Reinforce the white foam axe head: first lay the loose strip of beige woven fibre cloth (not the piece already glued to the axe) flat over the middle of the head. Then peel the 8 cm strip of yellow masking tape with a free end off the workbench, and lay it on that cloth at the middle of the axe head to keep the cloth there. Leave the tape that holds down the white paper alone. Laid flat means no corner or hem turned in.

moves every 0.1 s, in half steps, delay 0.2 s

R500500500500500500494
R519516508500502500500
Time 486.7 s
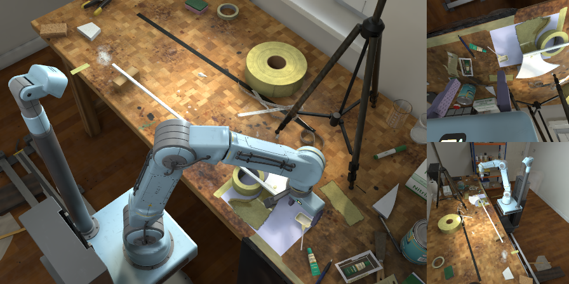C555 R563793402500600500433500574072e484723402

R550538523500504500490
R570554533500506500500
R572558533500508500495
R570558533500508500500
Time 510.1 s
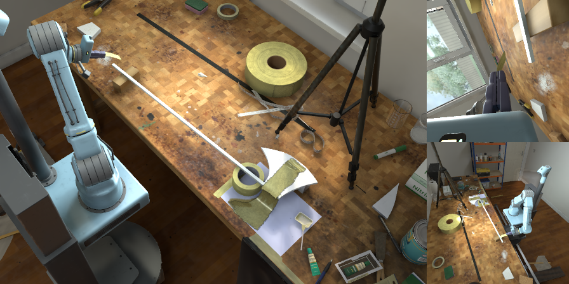C555 R405824575583539539464592485000e384742507

R589500435500520503500
R587498437500520503500
R587498437498518501500
R586500438500518503500
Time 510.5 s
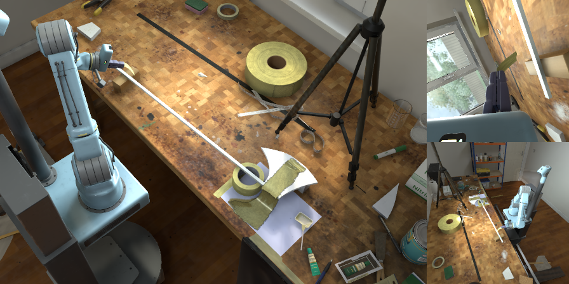C555 R424824561587541527460591490000e393736502

R586498438500518503500
R587498437500520503500
R587500437500520503500
R586500438500518503500
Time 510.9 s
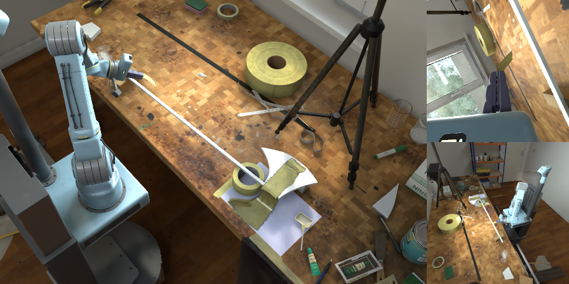C555 R444824547589543515458590495000e402732497

R586498438500518503500
R587498437501518502500
R586498438501518502500
R586498438500518503500
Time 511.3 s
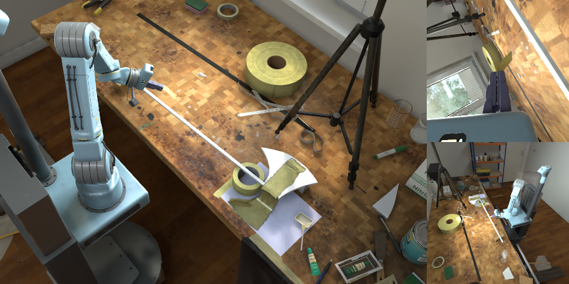C555 R461824535589545503455590501000e410729493

R586498438500520503500
R586498438500518503500
R586500438500518503500
R586500435498518501500
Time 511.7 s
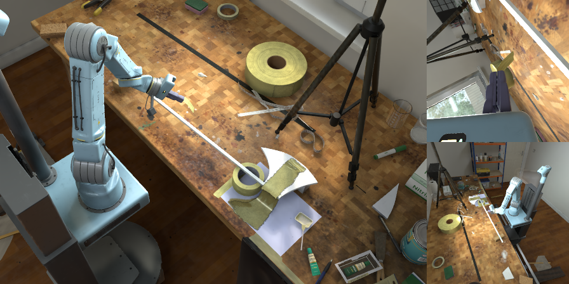C555 R482823519588547489454588509000e418728490

R586498438498518501500
R584498439501518502500
R585498436501518502500
R583498437500518503500
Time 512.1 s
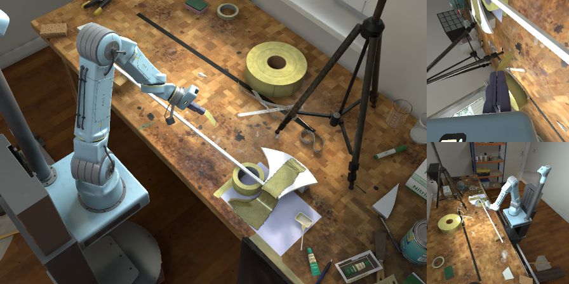C555 R499823507585548478454588513000e427729489

R583498437500518503500
R584500439501518502500
R586502438501518502500
R584504439500518503500
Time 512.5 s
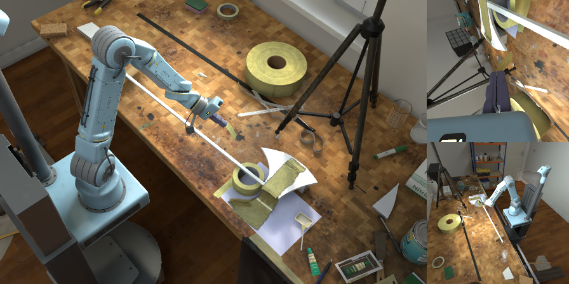C555 R518823493580550467454587520000e437731489

R583506440500518503500e555528513
R578508444500516500500
R574510449500514500500
R571514451501514502500
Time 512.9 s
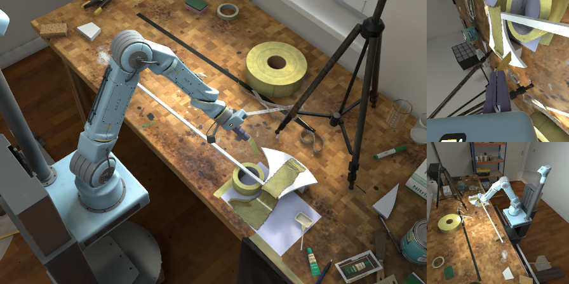C555 R539824478573552455456586527000e449736491

R569518453501514502500
R568520454500512500500
R569520453500512500500
R565520456500512500500
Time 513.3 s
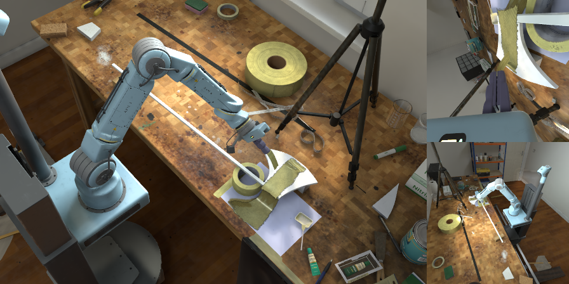C555 R555827467567553447459585533000e463744491

R540512473500508500500
hold
hold
hold
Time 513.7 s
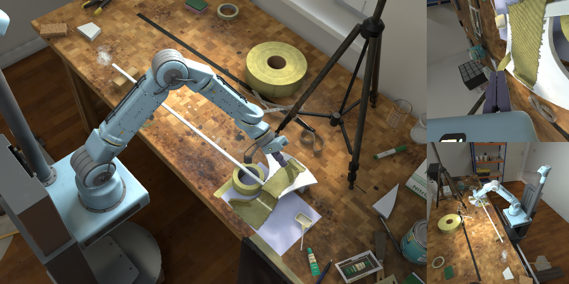C555 R568831458562553442461585536000e474751489

R500520500500496500500
R498538504500494500500
R493542508
R488530511500498500500
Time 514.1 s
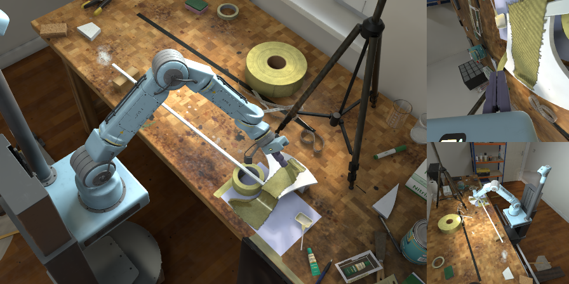C555 R568832458563553443461585536000e475752490

R487524510
R489524508
R492522506
R496520505
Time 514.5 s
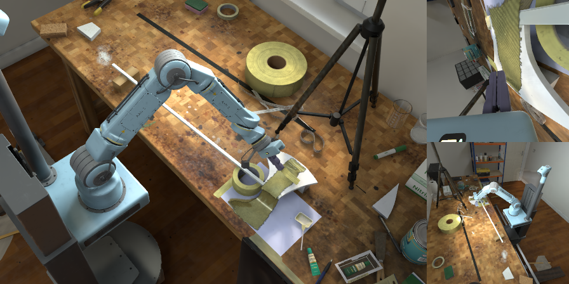C555 R566840460564553444460585535000e476756493

R497512502
R498504501
hold
hold
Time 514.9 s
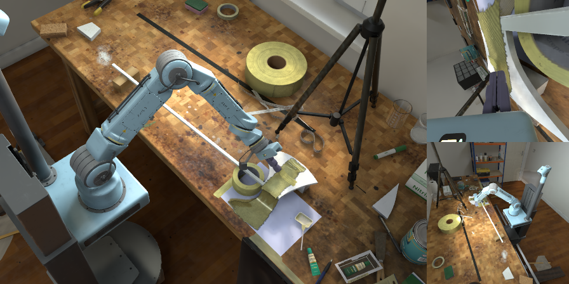C555 R565844461564553444460585535000e477758496

hold
R500500500500500500510
R500500500500500500508
hold
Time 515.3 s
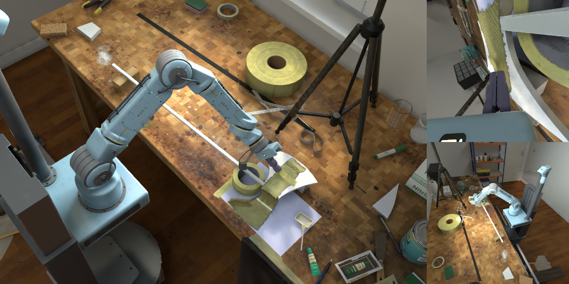C555 R565844462564553444460585535000e476758496

hold
R500500500502500503500
R497502502511500512500
R494500505520500520500
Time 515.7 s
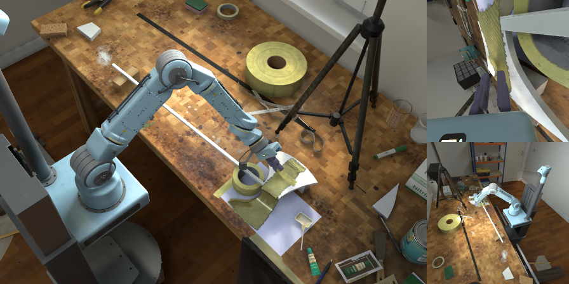C555 R565844462564553444460585535014e476758496

R492500509525500526500
R490500510524500529500
R490500510523500528500
R486496511525500526508
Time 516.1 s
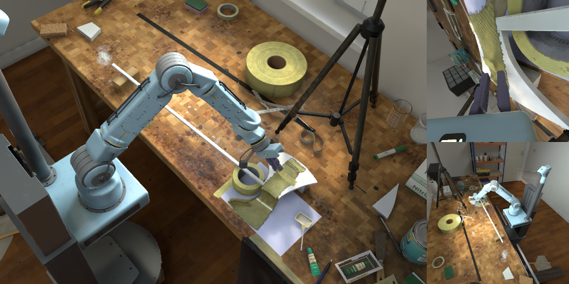C555 R564844462557565450452576543014e478752485

R480486510526500528500
R472472506523498528533
R462446499521498524500
R451420492520500523540
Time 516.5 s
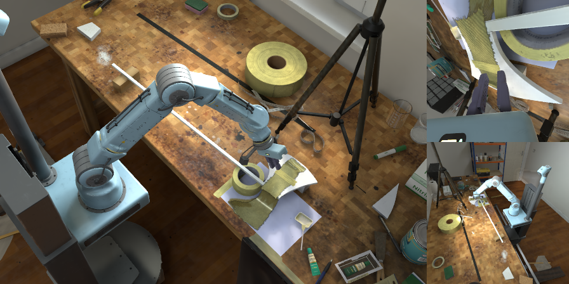C555 R560843465539585465436552557021e479747469

R446410488518500521500
R449416489517500520500
R470448493512500513500
R490484497
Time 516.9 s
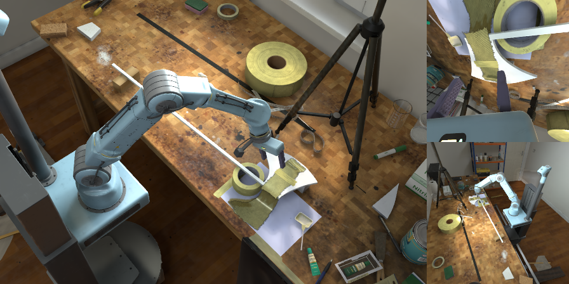C555 R550827464524595479429532563072e471738455

hold
hold
hold
hold
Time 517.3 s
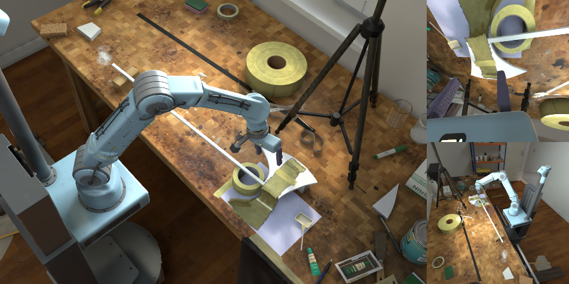C555 R546821463518597485427524564072e467735452

R500500497
R502500496
hold
hold
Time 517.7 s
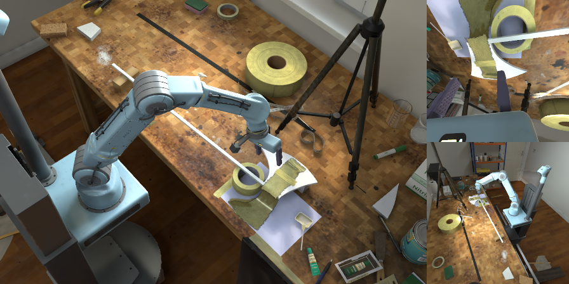C555 R546821463518597484427524564072e467735452

hold
hold
hold
hold
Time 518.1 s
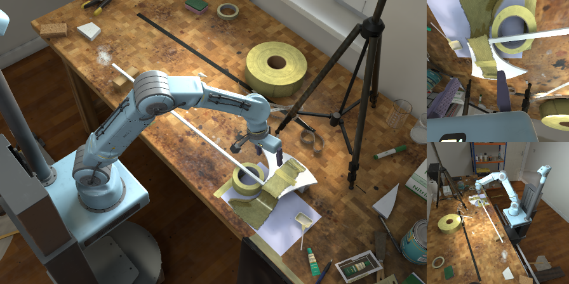C555 R547821463518597484427524564072e467735452

hold
hold
hold
hold
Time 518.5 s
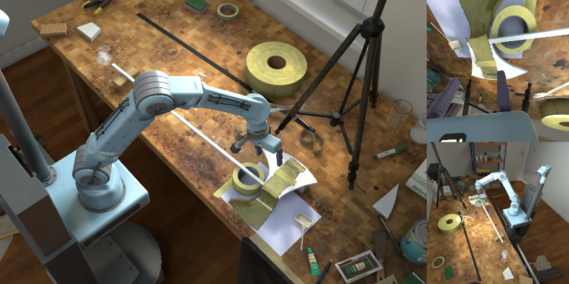C555 R547821463518597484427524564072e467735452

done
